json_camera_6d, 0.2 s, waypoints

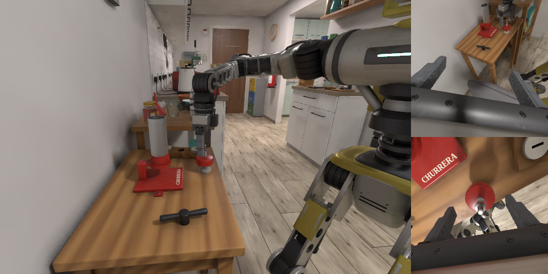R -4 34 649, 0 94 33, 24 -32 92, 86. L 257 -38 60, -65 22 73, 76 21 62, 110. Base. Camera 1100, 0 -94 -33
{"right": {"position": [-0.004, 0.034, 0.649], "rotation": [-0.971, -0.078, 0.227, 0.240, -0.323, 0.915], "gripper": 0.086}, "left": {"position": [0.257, -0.038, 0.060], "rotation": [0.018, -0.954, 0.300, 0.761, 0.208, 0.615], "gripper": 0.110}, "base": [0.000, 0.000, 0.000]}

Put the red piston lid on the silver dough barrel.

{"right": {"position": [-0.004, 0.076, 0.665], "rotation": [-0.971, -0.079, 0.227, 0.240, -0.322, 0.916], "gripper": 0.086}, "left": {"position": [0.257, -0.037, 0.060], "rotation": [0.019, -0.954, 0.300, 0.761, 0.208, 0.615], "gripper": 0.110}, "base": [0.000, 0.000, 0.000]}
